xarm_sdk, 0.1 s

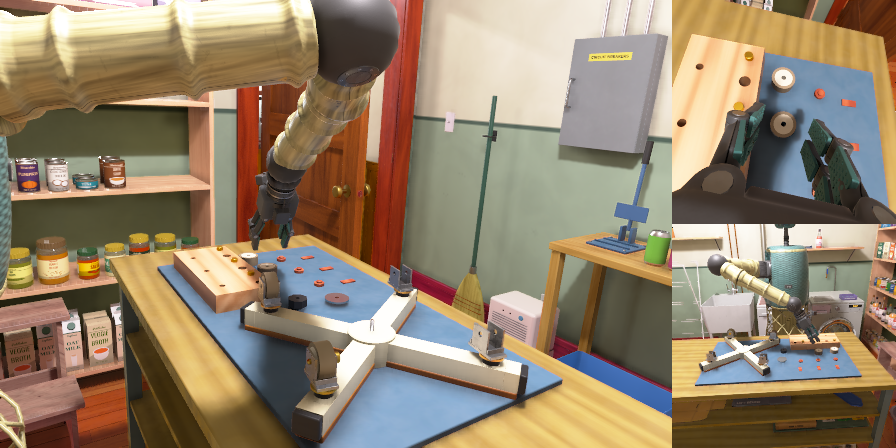R 703 113 117, 8 52 -85, 99 -16 0, 59. Base. Camera 205 -921 449, 54 81 -25, 84 -54 5
arm.set_servo_cartesian([702.8, 113.2, 116.9, -179.8, -31.6, 80.6])
arm.set_gripper_position(450)
base.move(0.0, 0.0, 0.0)

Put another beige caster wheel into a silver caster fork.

arm.set_servo_cartesian([707.6, 128.5, 103.7, -179.6, -38.4, 87.5])
